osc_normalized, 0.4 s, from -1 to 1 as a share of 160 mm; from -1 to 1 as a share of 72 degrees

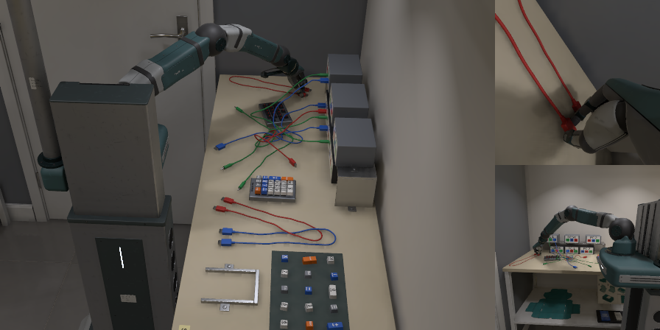R 643 -515 15, -9 -36 -93, 96 -26 1, 2, tips 14 35 124, 16 60 125, 7 43 71. Base. Camera -1376 -426 1184, 80 5 -60, 6 -100 0

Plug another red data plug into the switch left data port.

[0.008, 0.141, 0.119, -0.001, -0.001, 0.017, 1.00, -0.002, -0.060, 0.030, -0.009, 0.053, 0.027, 0.000, 0.002, -0.027, 0.000, 0.000, 0.000]
